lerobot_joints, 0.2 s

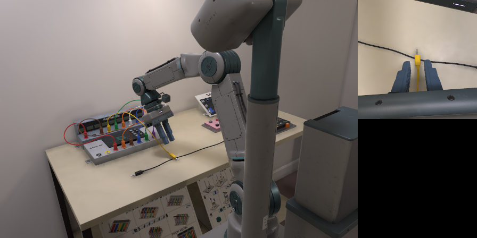R joints 12 23 26 94 -11 94 -2, 460 36 78, -45 -14 -88, -32 95 1, 22. Torso joints 296. Base. Camera -393 517 570, 78 -49 -39, -55 -84 -5
{"j1.pos": 12.5, "j2.pos": 22.9, "j3.pos": 26.4, "j4.pos": 93.7, "j5.pos": -11.2, "j6.pos": 94.4, "j7.pos": -1.9, "grip.pos": 20, "t1.pos": 295.5, "forward.pos": 0.0, "left.pos": 0.0, "turn_left.pos": 0.0}

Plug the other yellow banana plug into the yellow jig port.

{"j1.pos": 12.7, "j2.pos": 23.3, "j3.pos": 26.1, "j4.pos": 96.3, "j5.pos": -11.3, "j6.pos": 91.8, "j7.pos": -1.9, "grip.pos": 20, "t1.pos": 295.5, "forward.pos": 0.0, "left.pos": 0.0, "turn_left.pos": 0.0}
